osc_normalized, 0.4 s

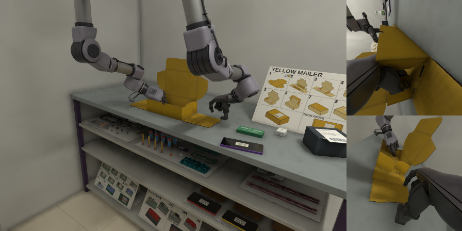R 399 -231 43, 5 23 -97, 44 87 22, 33, tips 15 13 111, 24 80 113, 5 43 74, -11 40 66, -27 37 60. L 416 113 20, 77 0 -64, 0 100 0, 0, tips 12 -36 124, 21 -53 126, 5 -49 124, -12 -43 55, -28 -40 50. Base. Camera -562 -643 406, 77 54 -34, 58 -81 3

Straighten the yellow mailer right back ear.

[0.093, 0.405, 0.281, -0.119, -0.552, 0.247, 0.31, 0.000, 0.000, 0.000, 0.000, 0.000, 0.000, 0.000, 0.000, 0.000, 0.000, 0.000, 0.000, 0.000, 0.000, 0.000, 0.000, 0.000, 0.000, 0.000, 0.000, 0.000, 1.00, 0.000, 0.000, 0.000, 0.000, 0.000, 0.000, 0.000, 0.000, 0.000, 0.000, 0.000, 0.000, 0.000, 0.000, 0.000, 0.000, 0.000, 0.000]
